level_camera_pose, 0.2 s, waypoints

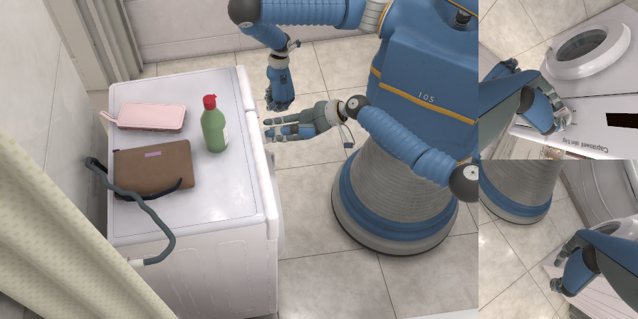R 39 1630 1422, -41 88 23, 36 39 -85, 20, tips 26 43 198, 37 107 200, 3 70 119, -19 64 107. L 24 1339 1019, -99 0 -14, 7 -87 -49, 30, tips 27 -46 198, 37 -102 200, 7 -103 199, -22 -104 194. Camera 2214, -5 82 56, 100 7 0
R510907606459588523536539415020t500500500i500500500m500500500r500500500 L506835505401500486507413451030t500500500i500500500m500500500r500500500

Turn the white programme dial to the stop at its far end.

R510907605459588523536539415020i499500500 L506835505401500486507413451024t500496500i500502500m500501500r500505500
